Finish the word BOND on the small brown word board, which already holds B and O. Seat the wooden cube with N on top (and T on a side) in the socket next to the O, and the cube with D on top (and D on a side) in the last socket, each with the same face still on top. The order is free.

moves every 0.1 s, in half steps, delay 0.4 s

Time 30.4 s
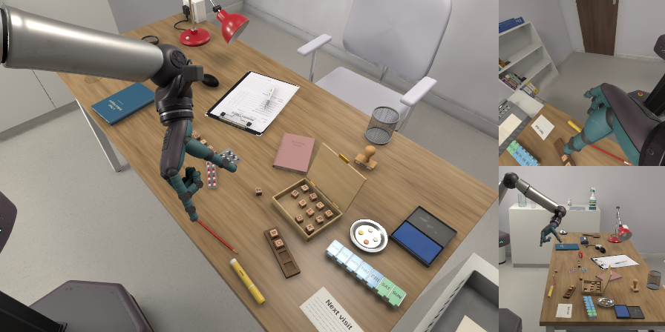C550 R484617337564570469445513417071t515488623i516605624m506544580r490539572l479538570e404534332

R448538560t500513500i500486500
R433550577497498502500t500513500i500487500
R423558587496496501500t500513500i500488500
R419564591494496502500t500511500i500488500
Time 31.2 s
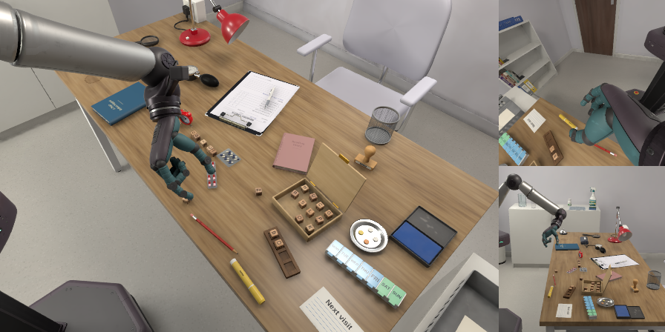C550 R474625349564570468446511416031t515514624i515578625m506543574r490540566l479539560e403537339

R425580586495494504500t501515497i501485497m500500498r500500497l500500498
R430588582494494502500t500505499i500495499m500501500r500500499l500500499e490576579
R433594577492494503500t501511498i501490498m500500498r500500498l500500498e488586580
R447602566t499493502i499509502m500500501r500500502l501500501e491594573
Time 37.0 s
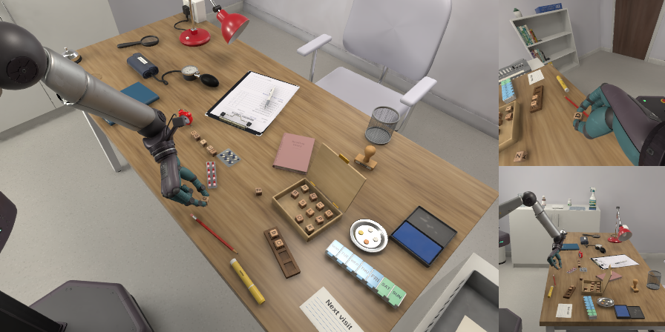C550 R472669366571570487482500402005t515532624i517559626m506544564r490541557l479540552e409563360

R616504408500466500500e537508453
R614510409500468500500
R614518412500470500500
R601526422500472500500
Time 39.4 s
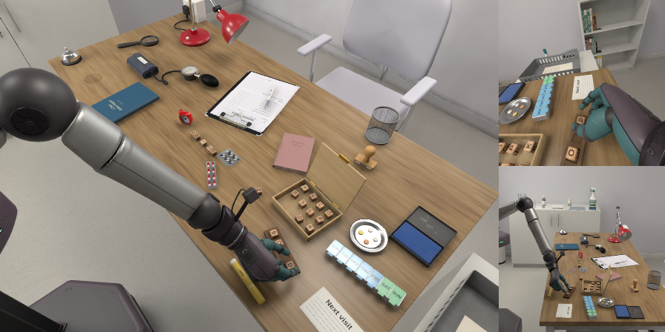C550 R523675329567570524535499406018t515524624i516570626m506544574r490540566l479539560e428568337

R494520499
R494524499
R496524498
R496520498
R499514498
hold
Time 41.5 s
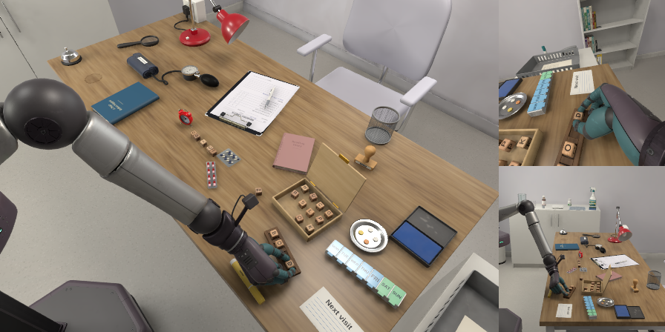C550 R523681329567570524535499406007t515530624i516561625m506544574r490540566l479539560e429573338

Rm500500497r500500497l500500498
hold
Rm500500497r500501497l500500498
hold
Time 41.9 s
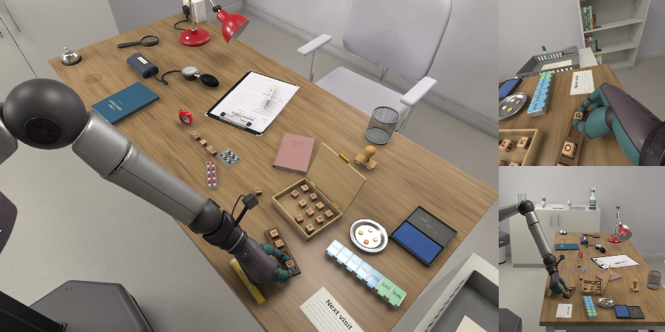C550 R523681329567570524535499406005t515532624i516560625m506544569r490540561l479539555e429573338

Rm500500497r500501498l500501498
hold
Rt500509497i501492497
Rt500502500i500498500m500500501l500499501
Rt500498500i500501500r500500501l500499501
Rt500496500i500503500
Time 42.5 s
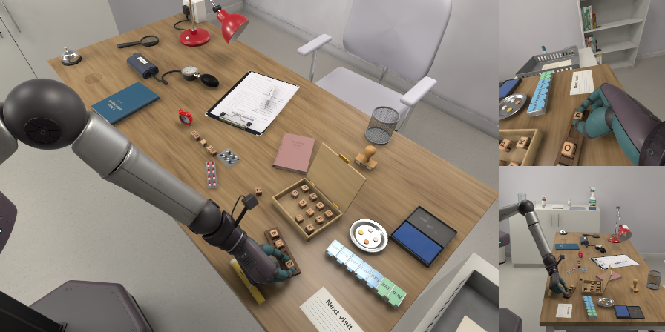C550 R523681329567570524535499406005t516532624i516560625m507544565r490541558l479540552e430573338

Rt500493500i500507500m500500502r500499501l501500501
Rt499492500i500510500m500501503r500500503l501499504
Rt499496500i499510500m500501504r500500504l501499503
Ri499507500m500501504r500500503l500499503
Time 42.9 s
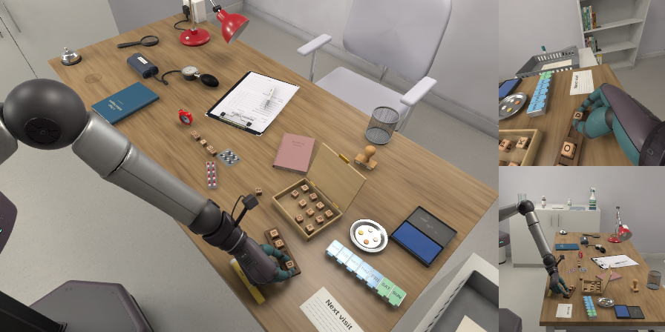C550 R523681329567570524535499406007t516531624i516561626m507544565r490541557l478540552e430573338

R497494500i499501500m500499505r500500502
R497480500i500498500r500500502l500500502
R495460506m499499503
R486436524500504500500i500498500r500500502
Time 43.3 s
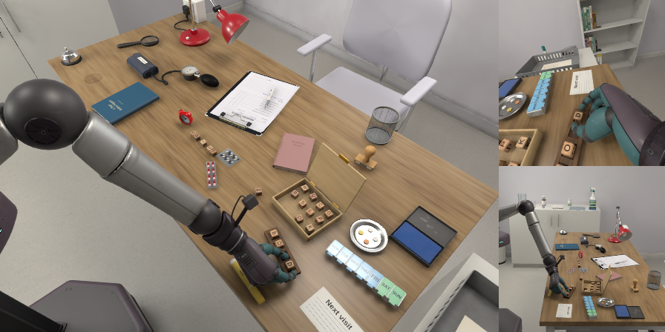C550 R523681329567570524535499406019t516523624i516570625m507545568r490541561l479539555e430573338

R470424546500508500500m500500501r500500502l500500501
R452430575500512500500
R439448595501514502500r500500502l500501501
R433468610500512503500
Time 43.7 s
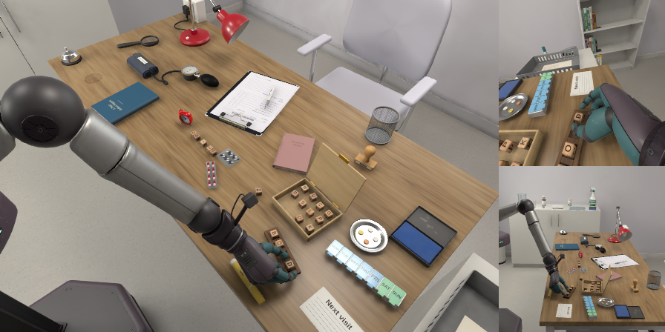C550 R522679329567570524535499406019t515523624i515571625m506544573r490541563l479538558e429571338

R431482617500512503500
R431492619498512501500
R431498619500512500500e468514557
R433506620500510500500e471524560
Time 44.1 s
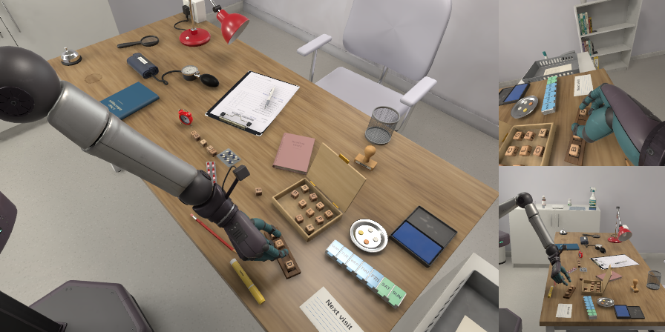C550 R518669337568570521531499405019t515523624i515570625m506544574r490541565l478538559e423562341

R435514619501510502500
R442522611501510502500
R453526597501508502500
R470528569500506500500
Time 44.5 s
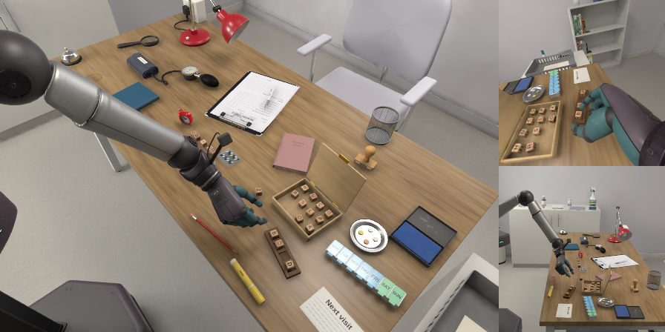C550 R505666359569571516523499403019t515523624i515570625m507544574r490541566l478539559e417561349

R486526544500504500500
R494518522
hold
hold
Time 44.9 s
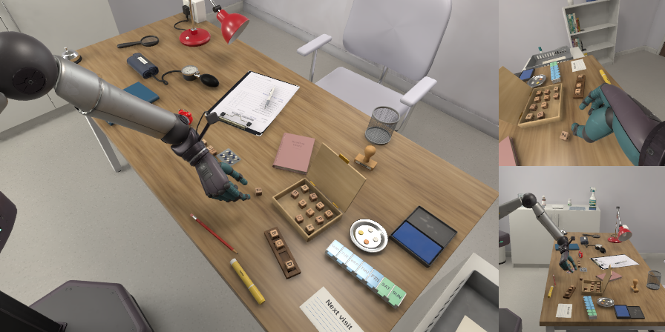C550 R496669375569571513518500402019t515523624i515570625m507544574r490541566l478539559e414567358

R499498498
hold
hold
R509500498
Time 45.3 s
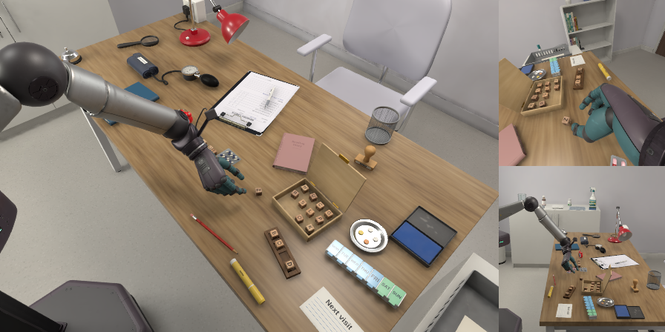C550 R494673383569571511516499401019t515523624i515570625m507544574r490541566l478539559e414572361

R521504501
R538514503
R551526506
R551536506
R539542505502500499500
R524538502
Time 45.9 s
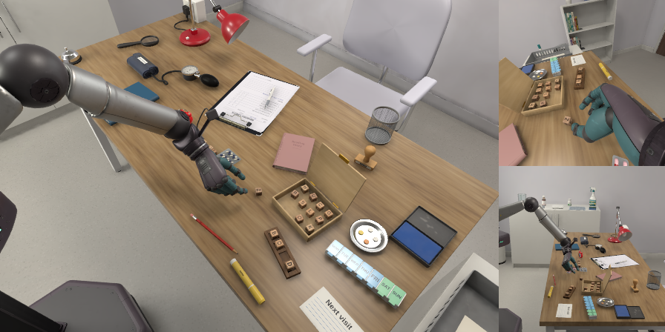C550 R495673383569571511516500401019t515523624i515570625m507544574r490541566l478539559e414573361

R510528500
R502516499
hold
hold
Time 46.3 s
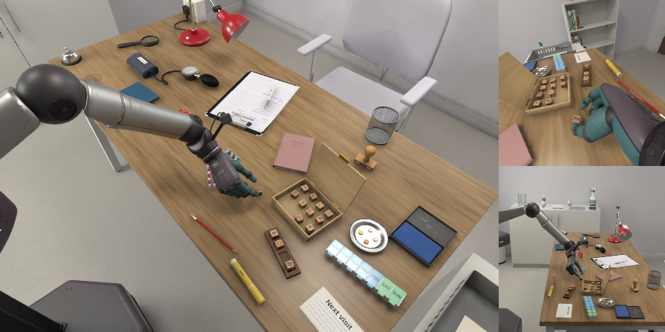C550 R503679385569571511516500401019t515523624i515570625m507544574r490541566l478539559e418583360

hold
Rt500502500i500498500
R499498498t500504500i500495500
Rt500504500
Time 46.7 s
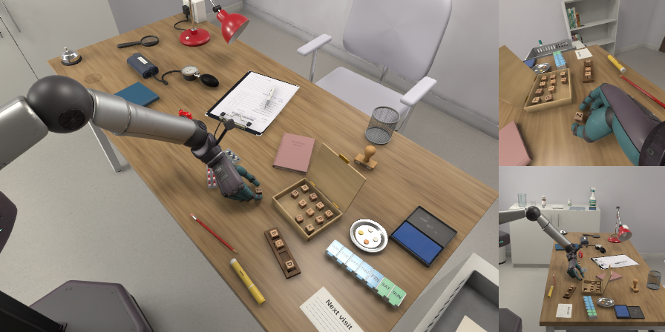C550 R505683385569571511516500401019t515523624i515570625m507544574r490541566l478539559e419587361

Rt500504500i500495500
Rt499504500i500495500
Rt499504500i500495500
Rt500504500i501495500
Rt500504500i501494500
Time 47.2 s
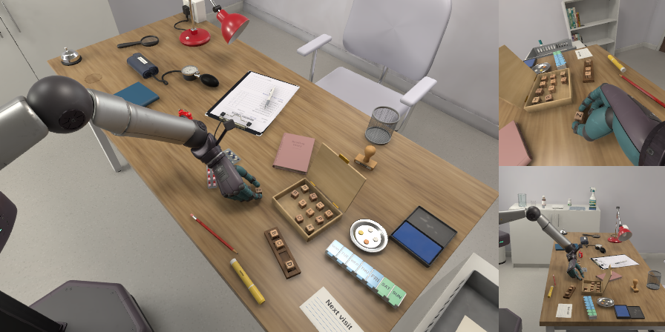C550 R505683385569571511516500401013t516527624i515566625m507544574r490541566l478539559e419587361

Rt500503499i500496499
Rt501508498i501491497m500500498r500500498l501500499
Rt501514496i502487495m500500497r500500497l501500497
R499490498t501514495i502487495m500500497
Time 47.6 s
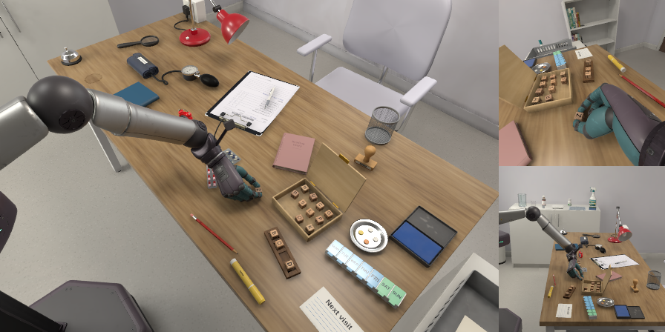C550 R505683385569571511516500401007t515531624i516561626m507544574r490541566l478539559e419587361

R498480497t501516495i502486495m500500497r499500497l501500497
R501466492500488500500m500500497r499500497
R504458482500474500500t502515496m500500497r500500497l500500498e491434489
R510454470500456500500m500500497r500500497l500500498
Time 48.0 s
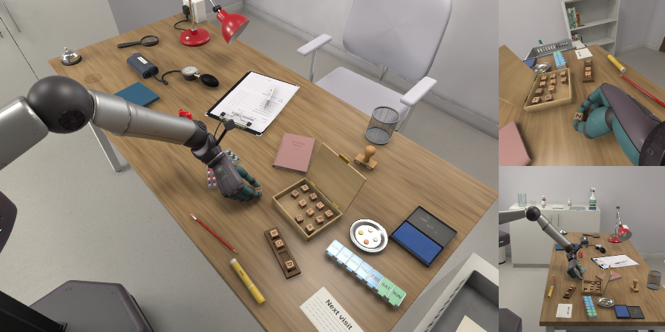C550 R505683385569571511516500401005t515531624i516559625m507544572r491541564l479539557e419587361

R511456459500442500500
R514462449500432500500m500500497r500501497l500501498
R514470443500430500500
R515478441498432501500m500500497r500501498l500501498e499446466
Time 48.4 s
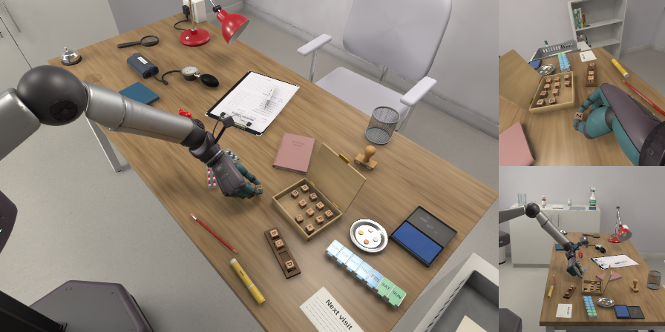C550 R505678384568571517524500403005t515532624i516559625m507544568r490540561l479539555e418581359

R512486440500438503500e522458437
R512490443498444504500e551466390
R515492441500444503500m500501499r499501499l500501499e575474336
R521488438500440500500
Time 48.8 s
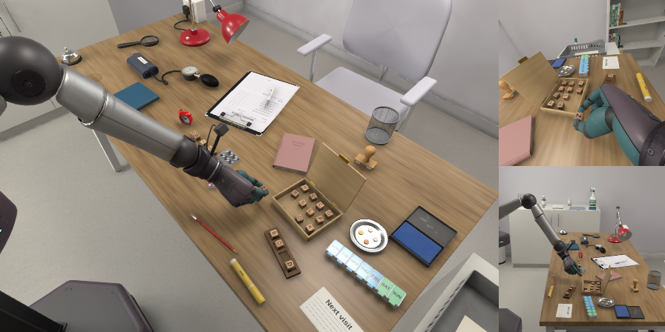C550 R508672377558570541558499418005t515532624i516559625m507544565r490541558l479540552e416567355

R525486435502436499500
R526488432502434499500
R526490432502436499500
R525490435503444498500
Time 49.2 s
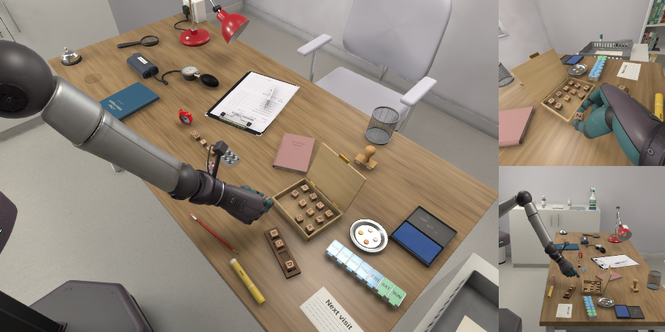C550 R510671368541572556581500441005t515532624i516559625m507545563r490542556l478541551e423560340

R523492442503452498500
R524494449502458496500
R526494449500462497500
R530494441499462496500
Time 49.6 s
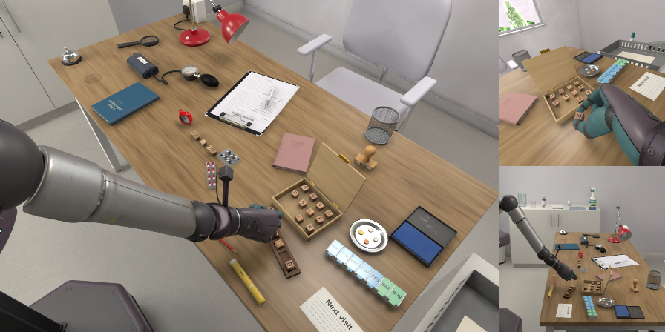C550 R513670359517572567596502473005t515532624i516559625m507545563r490542556l478542551e433562305

R535494430502460496500e445734383
R532500424502458496500e454704444
R526512429503454498500e477654500
R520522441503454500500
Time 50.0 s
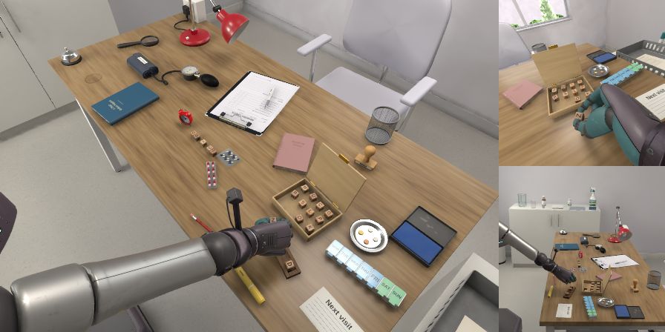C550 R515671352500572569600502498005t515532624i516559625m507545563r490542556l478542551e433582270

R513526457503464500500
R506526475503476500500
R500518487502488499500
hold
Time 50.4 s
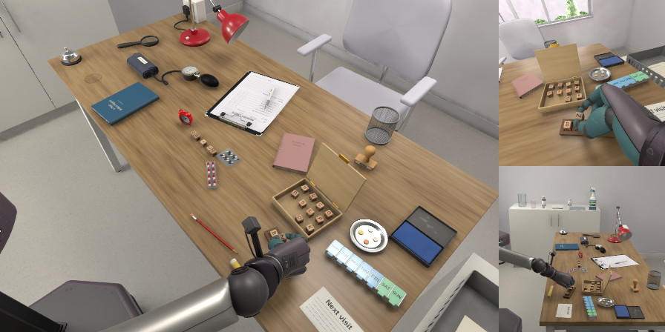C550 R520671341487572568598501518005t515532624i516559625m507545563r490542556l478542551e425615255

hold
hold
hold
hold
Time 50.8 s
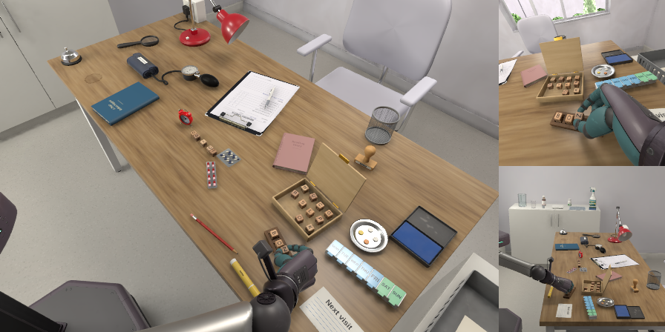C550 R522676336475571566594500535005t515532624i516559625m507545563r490542556l478542551e427624261

hold
R498498501
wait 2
R498500501
R498504501
R498508501
R500510500
R499510498
R499512498
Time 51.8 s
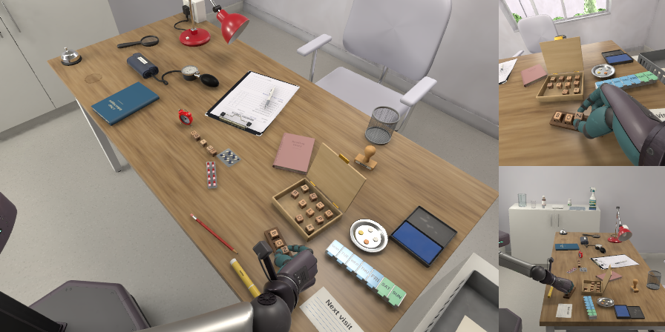C550 R522676336475571566594500535005t515532624i516559625m507545563r490542556l478542551e427624262

R497512500
R498512501
R498510501
R497510500
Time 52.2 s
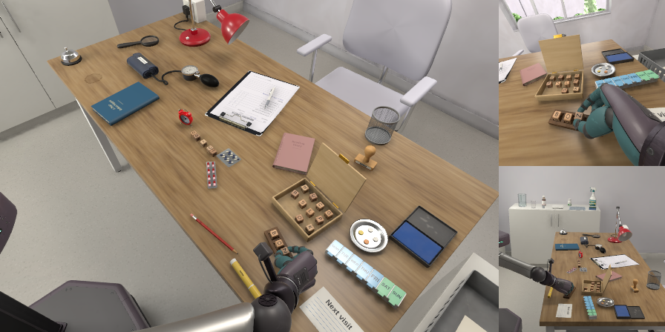C550 R522678336475571566594500535005t515532624i516559625m507545563r490542556l478542551e427625262

R497508500
hold
R499502498
hold
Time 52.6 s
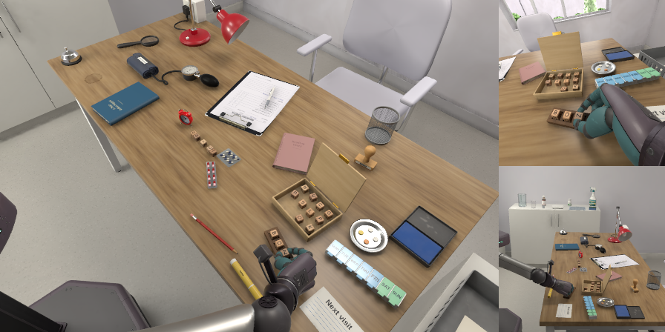C550 R522680336475571566594500535005t515532624i516559625m507545563r490542556l478542551e427626263

hold
hold
Rt501508498i501493498
Rt499500500i500499500
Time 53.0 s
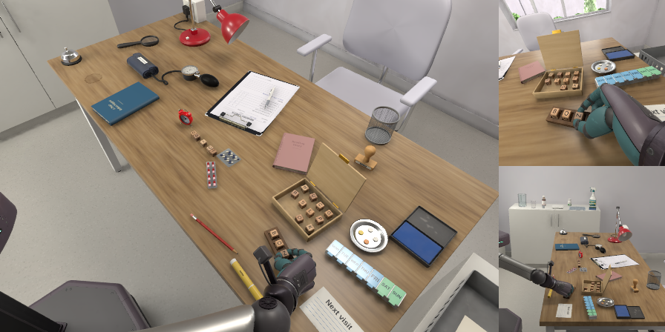C550 R522681336475571566594500535005t515532624i516559625m507545563r490542556l478542551e427627264

Rt500498500i500502500
Rt500496500i500504500
Rt500491500i500510500m500500502r500499502l500499501
Rt499491500i499510500m500498506r501497503l501498505
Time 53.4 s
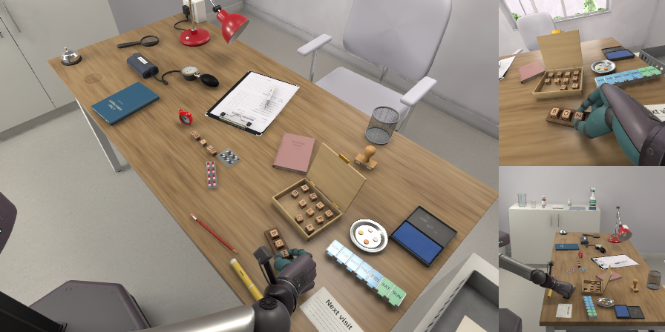C550 R522681336475571566594500535006t516532624i516560625m507545563r490542556l478542551e427627264

Rt499495500i499510500m500499504r500499506l500499504
Rt499500500i500502500m499500506r500500504l501498504
R497490500t500502500i500499500m499500506r500499503l501499504
R497476500r500500502l501499504
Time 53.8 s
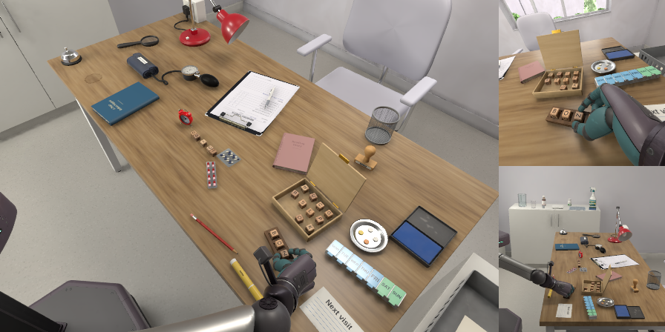C550 R522681336475571566594500535016t516525625i516567626m507545564r490541557l478541551e427627264

R498452497i500498500r500500502
R496424495m500500502r500500502e497466477
R489402486503498500500t500488500i500511500r500500502
R482388471507498502500t500476500i500523500
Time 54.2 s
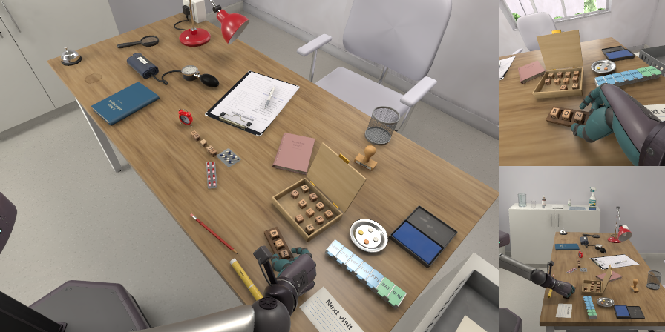C550 R522681336475571566594500535019t515523625i515571626m506544572r490540563l479539557e427627264

R473392455510500503500t500476500i500523500
R466406443510500503500i500514499
R466426443
R472448454
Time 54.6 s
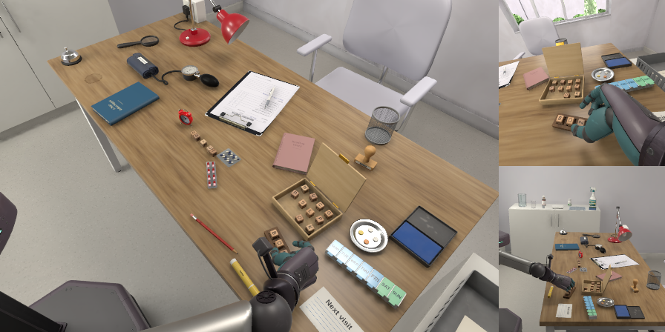C550 R521669334475571566594500535028t515518625i515577626m506544574r490540565l479539559e427622260

R481468469
hold
hold
hold
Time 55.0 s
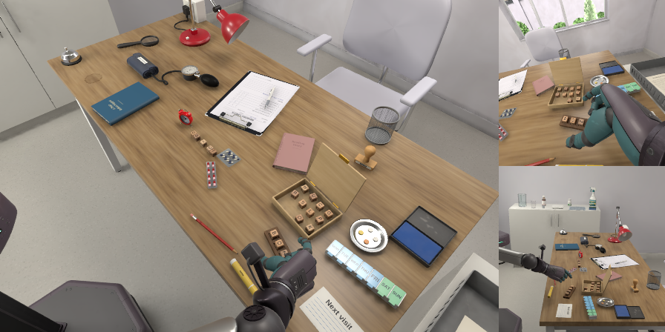C550 R517655327475568569594500535057t515498625i515596625m506544574r490540565l479539559e422615250

R497498500
hold
hold
hold
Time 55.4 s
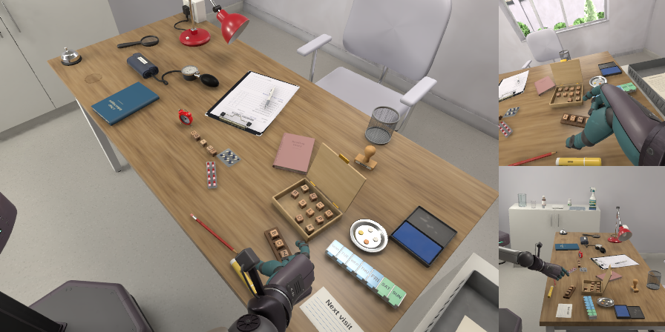C550 R515651323474567569594500535057t515497625i515596625m506544574r490540565l479539559e419613247

hold
hold
hold
hold
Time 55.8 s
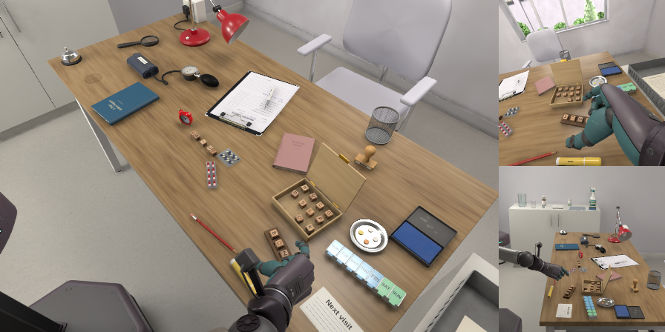C550 R515651323474567569594500535057t515497625i515596625m506544574r490540565l479539559e419613247

hold
hold
hold
hold
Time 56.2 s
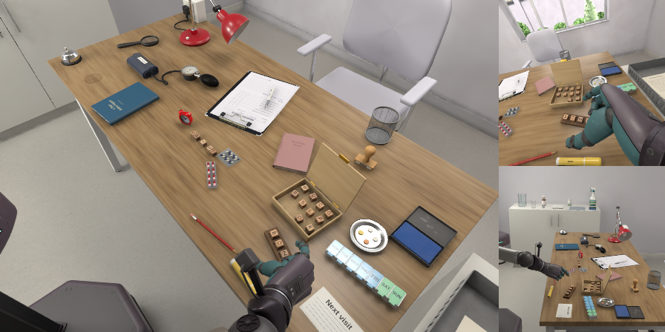C550 R515651323474567569594500535057t515497625i515596625m506544574r490540565l479539559e419613247

done
